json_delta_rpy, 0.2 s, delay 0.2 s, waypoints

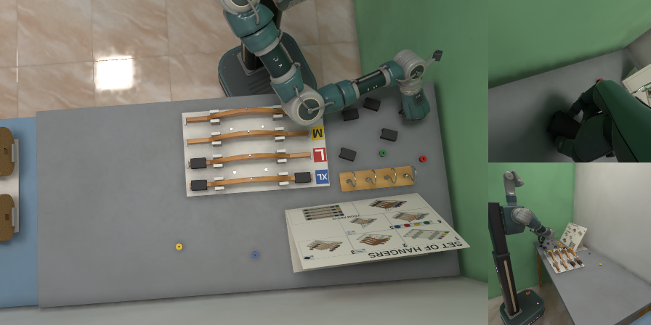R 460 245 797, 0 -1 -100, 99 15 0, 15, tips 15 26 124, 15 67 125, 7 44 67, -10 40 59, -21 40 54. Base. Camera 540 -372 2119, -12 5 -99, 44 90 -1

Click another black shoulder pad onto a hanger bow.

{"arm": {"position": {"x": -5.8, "y": -17.1, "z": 28.2}, "rotation": {"roll": -0.7, "pitch": -0.3, "yaw": 0.0}, "grip": 0.00, "thumb": {"thumb_x": 1.8, "thumb_y": 19.9, "thumb_z": -5.7}, "index": {"index_x": 2.7, "index_y": -18.7, "index_z": -6.0}, "middle": {"middle_x": 0.0, "middle_y": 0.0, "middle_z": -2.7}, "ring": {"ring_x": 0.6, "ring_y": 0.9, "ring_z": -1.8}, "little": {"little_x": -0.1, "little_y": 1.2, "little_z": -2.3}}, "base": {"forward": -0.2, "left": -0.3, "turn_left": 0.0}}
